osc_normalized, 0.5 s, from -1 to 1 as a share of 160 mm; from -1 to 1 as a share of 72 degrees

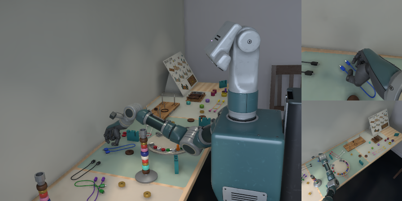R 697 -407 32, 14 28 -95, 90 -43 1, 11, tips 17 29 107, 17 65 108, 6 44 74, -10 40 66, -21 39 59. Base. Camera -5 764 699, 36 -88 -32, -93 -36 -6

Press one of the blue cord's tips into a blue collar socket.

[0.071, -0.060, -0.069, 0.003, 0.002, -0.028, 0.79, 0.000, 0.000, 0.000, 0.000, 0.000, 0.000, 0.000, 0.000, 0.000, 0.000, 0.000, 0.000, 0.000, 0.000, 0.000, 0.000, 0.000, 0.000]
